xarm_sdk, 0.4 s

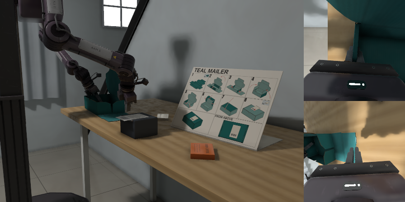R 387 -247 66, 21 50 -84, 2 -86 -51, 4. L 392 182 30, 53 0 -85, 0 -100 0, 9. Base. Camera -145 -1470 329, 47 87 -17, 88 -48 0
right.set_servo_cartesian([386.6, -247.2, 66.4, -148.8, -11.3, -5.2])
right.set_gripper_position(32)
left.set_servo_cartesian([392.1, 181.8, 30.5, 179.8, -31.9, 0.2])
left.set_gripper_position(69)
base.move(0.0, 0.0, 0.0)

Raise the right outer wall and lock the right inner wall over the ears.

right.set_servo_cartesian([393.4, -252.2, 23.8, -139.7, -5.7, -4.7])
right.set_gripper_position(2)
left.set_servo_cartesian([391.9, 182.0, 30.8, 179.9, -31.9, 0.2])
left.set_gripper_position(3)
base.move(0.0, -0.1, 0.0)
